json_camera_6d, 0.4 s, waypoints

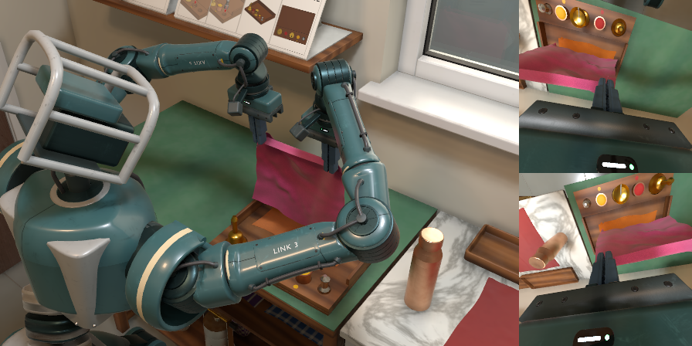R 145 -15 1160, 7 75 66, -80 -35 49, 2. L 0 -79 1249, 10 75 66, -79 -35 51, 2. Base. Camera 983, -2 -80 -60
{"right": {"position": [0.145, -0.015, 1.160], "rotation": [-0.594, 0.565, -0.572, -0.801, -0.350, 0.486], "gripper": 0.002}, "left": {"position": [0.000, -0.079, 1.249], "rotation": [-0.610, 0.568, -0.552, -0.786, -0.346, 0.512], "gripper": 0.002}, "base": [0.000, 0.000, 0.000]}

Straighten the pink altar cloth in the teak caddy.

{"right": {"position": [0.148, -0.013, 1.159], "rotation": [-0.602, 0.561, -0.568, -0.794, -0.346, 0.500], "gripper": 0.003}, "left": {"position": [-0.002, -0.079, 1.252], "rotation": [-0.604, 0.563, -0.564, -0.793, -0.357, 0.493], "gripper": 0.000}, "base": [0.000, 0.000, 0.000]}
